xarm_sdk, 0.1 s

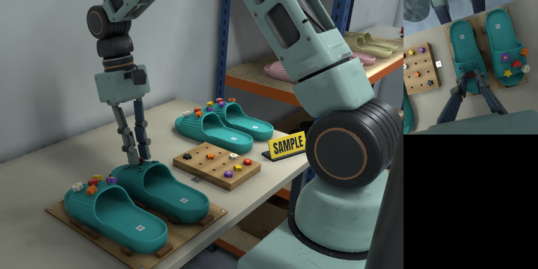R 486 -10 89, -28 0 -96, -2 100 0, 21. Base. Camera -152 570 535, 57 -71 -42, -77 -64 5
arm.set_servo_cartesian([485.7, -10.0, 88.8, -180.0, -16.2, -179.0])
arm.set_gripper_position(127)
base.move(0.0, 0.0, 0.0)

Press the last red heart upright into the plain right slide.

arm.set_servo_cartesian([486.2, -9.9, 91.5, -179.9, -16.3, -179.0])
arm.set_gripper_position(0)
base.move(0.1, 0.1, 0.0)
